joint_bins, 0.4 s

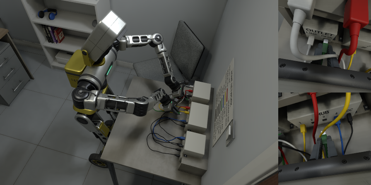R joints 83 -9 -124 69 -133 58 -75, 542 73 57, 65 0 -76, 0 -100 0, 14. L joints 82 37 -121 87 -149 41 -89, 583 215 46, 65 0 -76, 0 -100 0, 14. Torso joints 424. Base. Camera 493 -754 1285, -16 59 -79, 96 28 1

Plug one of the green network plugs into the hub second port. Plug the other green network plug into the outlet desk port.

128 128 128 128 128 128 128 0 128 125 128 121 132 125 125 0 128 128 128 128
